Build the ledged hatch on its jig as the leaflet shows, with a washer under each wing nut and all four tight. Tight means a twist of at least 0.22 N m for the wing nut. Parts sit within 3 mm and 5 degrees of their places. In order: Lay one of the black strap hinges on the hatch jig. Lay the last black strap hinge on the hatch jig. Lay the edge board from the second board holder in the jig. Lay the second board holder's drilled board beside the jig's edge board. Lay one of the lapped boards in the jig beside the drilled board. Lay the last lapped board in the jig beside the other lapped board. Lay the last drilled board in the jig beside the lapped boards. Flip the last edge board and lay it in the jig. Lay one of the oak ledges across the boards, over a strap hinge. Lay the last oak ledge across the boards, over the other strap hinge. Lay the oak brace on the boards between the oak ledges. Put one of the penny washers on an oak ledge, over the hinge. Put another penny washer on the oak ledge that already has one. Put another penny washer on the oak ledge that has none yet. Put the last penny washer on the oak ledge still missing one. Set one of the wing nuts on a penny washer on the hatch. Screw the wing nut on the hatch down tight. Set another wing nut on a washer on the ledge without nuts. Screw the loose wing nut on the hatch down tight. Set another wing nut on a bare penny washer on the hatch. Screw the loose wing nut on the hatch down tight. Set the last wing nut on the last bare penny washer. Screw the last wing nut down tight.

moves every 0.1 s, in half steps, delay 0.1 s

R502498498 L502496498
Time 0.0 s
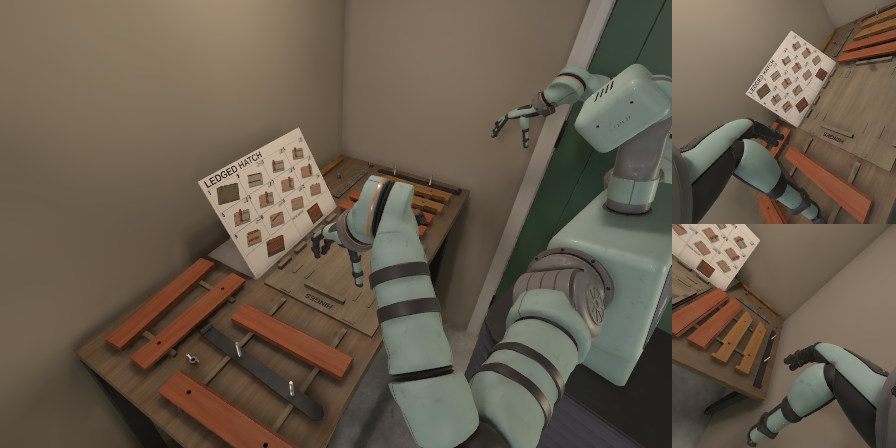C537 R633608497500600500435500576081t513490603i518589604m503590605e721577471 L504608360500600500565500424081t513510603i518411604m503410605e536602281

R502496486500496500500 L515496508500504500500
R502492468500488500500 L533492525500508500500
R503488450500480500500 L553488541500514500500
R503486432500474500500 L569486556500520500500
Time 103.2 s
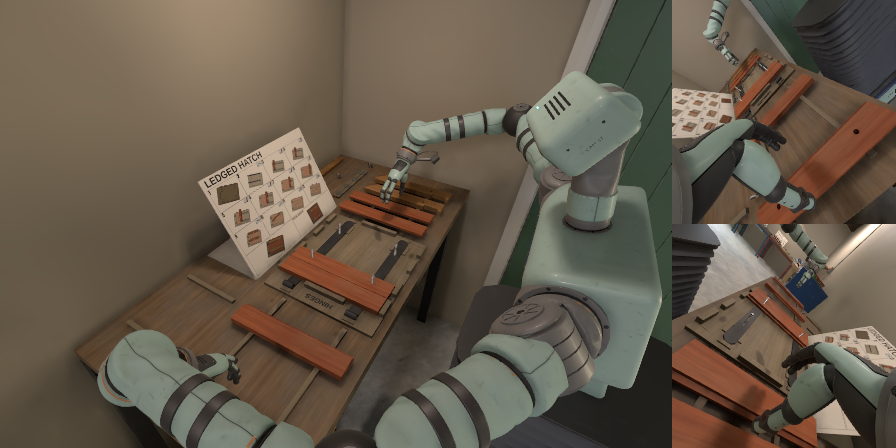C537 R550653488494600494431491428070t513498605i518581605m503581605e635592494 L452652325494599490451488414071t513502604i517419606m503419605e507608280

Re505542505
Re503546504
Re504546503
R502498498e500550502
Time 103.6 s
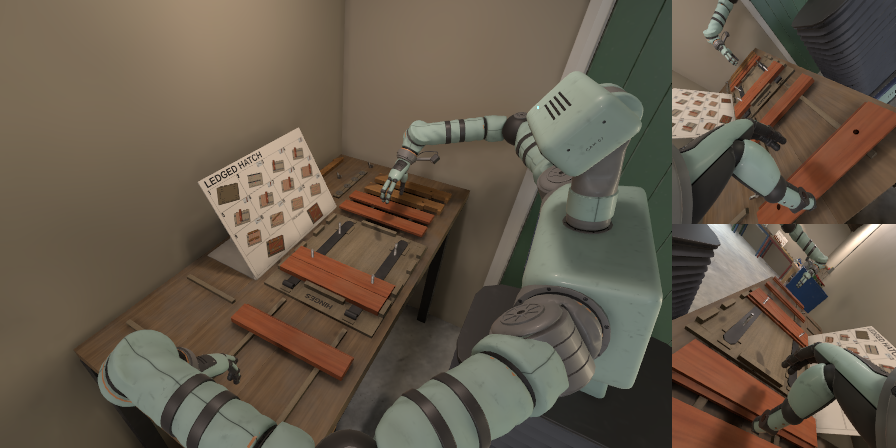C537 R550653488494600494431491428070t513498605i518581605m503581605e637598494 L452652325494599490451488414071t513502604i517419606m503419605e507608280

Re500552500
Re494554499
Re492558497
Re491562495
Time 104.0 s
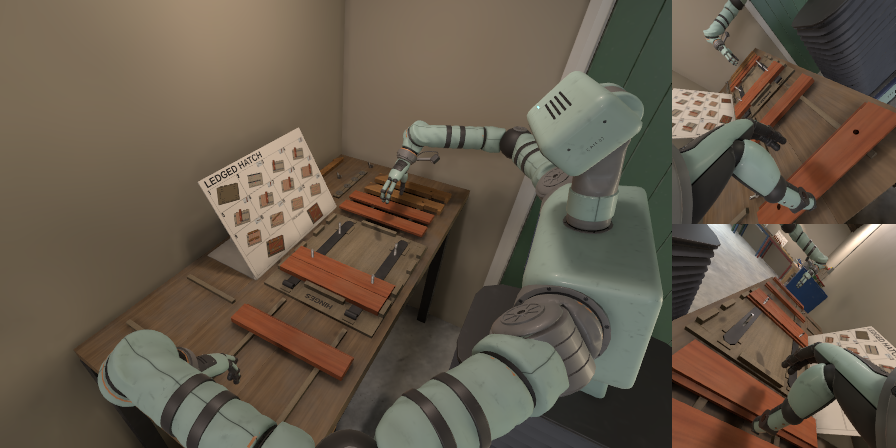C537 R550653488494600494431491428070t513498605i518581605m503581605e638609494 L453652325494599490451488414071t513502604i517419606m503419605e507608280

hold
Re492518497
hold
hold
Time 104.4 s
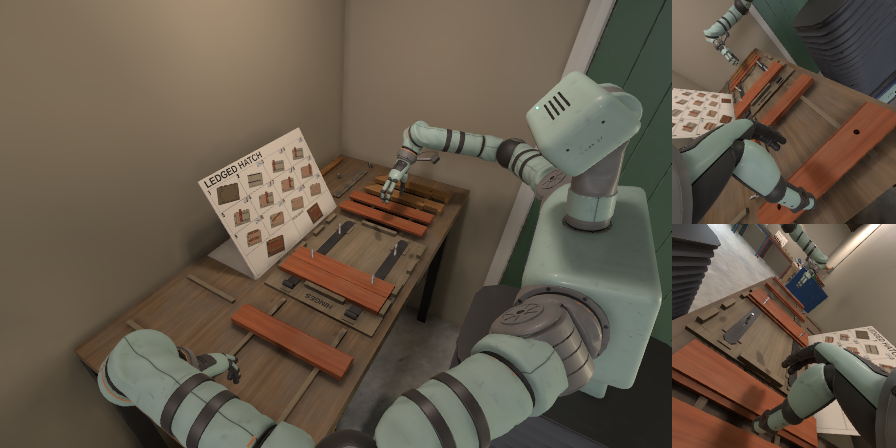C537 R550653488494600494431491428070t513498605i518581605m503581605e638617493 L452652325494599490451488414071t513502604i517419606m503419605e507608280

hold
R503506521500492502500
R508514543498482502500
R512520562496476501500
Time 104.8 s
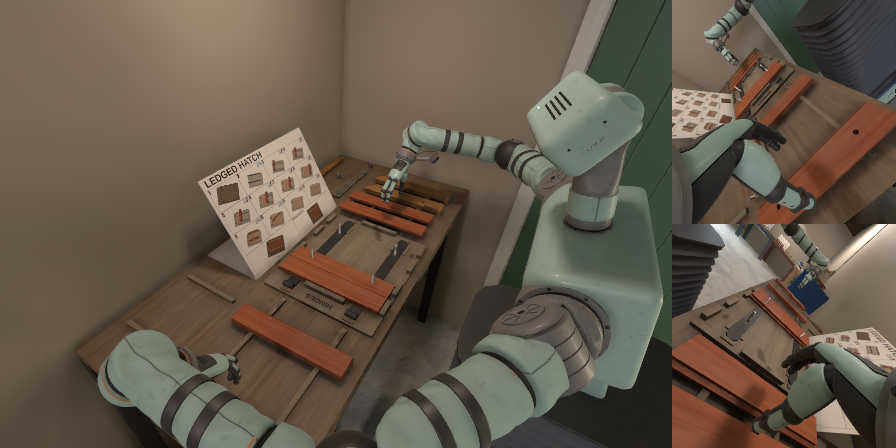C537 R550654491494600493435490425070t513498605i518581605m503581605e637618493 L453652325494599490451488414071t513502604i517419606m503419605e507608280

R510526572498474502500
R507530551500480502500
R505530525500490500500
R505518509
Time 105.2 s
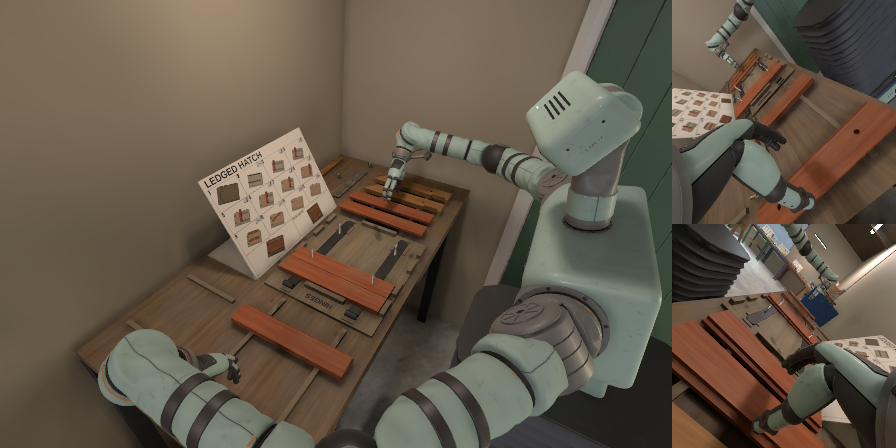C537 R552661503494599489448487416070t513498605i518581605m503581605e627621492 L452652325494599490451488414071t513502604i517419606m503419605e507608280

R504502503502500500500
R502496498
hold
R502500500
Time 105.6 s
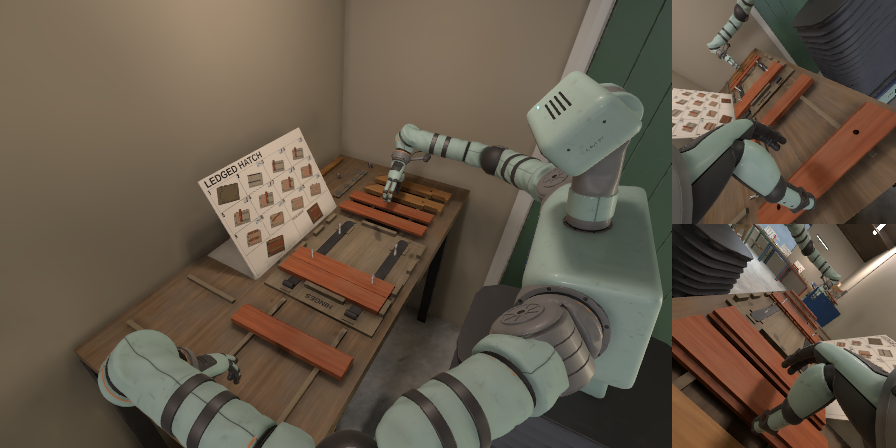C537 R552662504494599490448488415070t513498605i518581605m503581605e626622492 L453652325494599490451488414071t513502604i517419606m503419605e507608280

R502514502
R499526504500498500500
R499530506
R501528504
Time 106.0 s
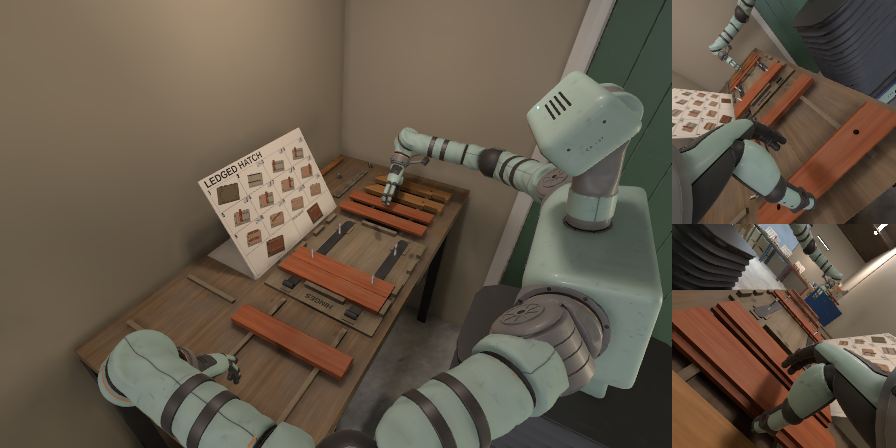C537 R552667505494599489449488415070t513498605i518581605m503581605e625624491 L453652325494599490451488414071t513502604i517419606m503419605e507608280

R502524500
R504520499
R504512499
Rt500499499
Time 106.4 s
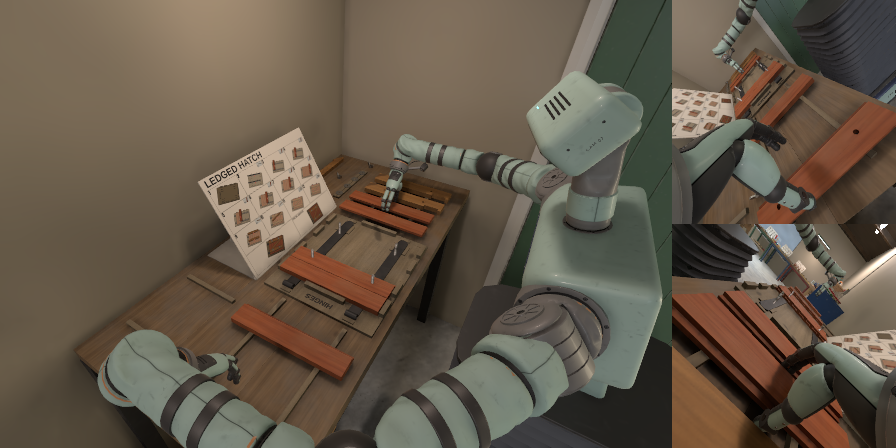C537 R552672505494599489449488415069t513499605i518581605m503581605e623627490 L452652325494599490451488414071t513502604i517419606m503419605e507608280

hold
Rt500500499i500496500m500497500
Rt500505500i500494500m500495500
Rt500506500
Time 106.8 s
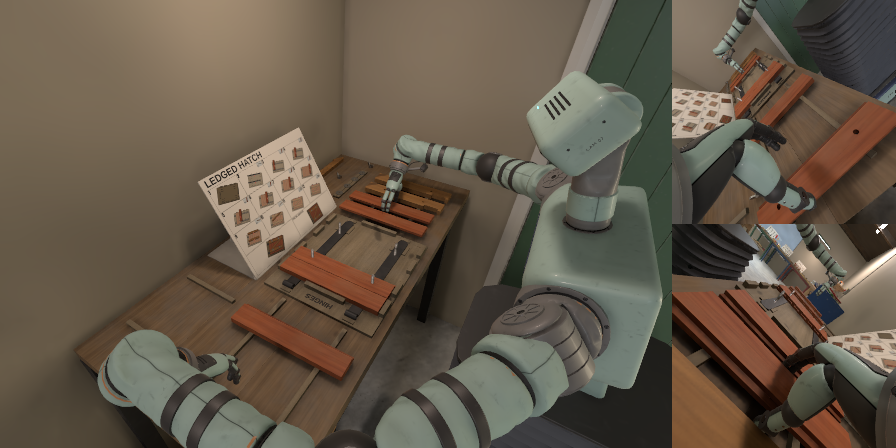C537 R552673505494599490449488415067t513499604i518579605m503579605e623627490 L452652325494599490451488414071t513502604i517419606m503419605e507608280

Rt500506500i500499500m500495500
Rt500506500i500501500m500495500
Rt500506500m500495500
Rt500505500m500501500
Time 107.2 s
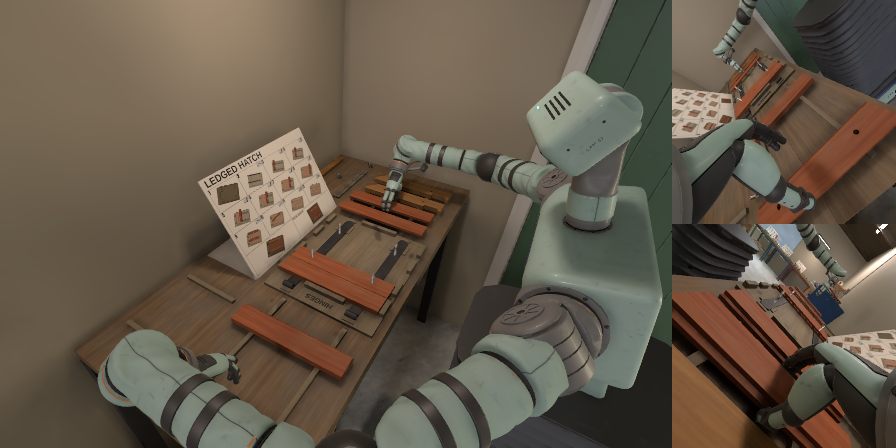C537 R552673505494599490449488415057t513506604i518577605m503574605e623627490 L453652325494599490451488414071t513502604i517419606m503419605e507608280

Rt500505500i500496500m500499499
Rt500512499i500490500m500495499
Rt501519498i500486500m500491499
Rt501520498i500487500m500491499
Rt501522497i499486499m500490499
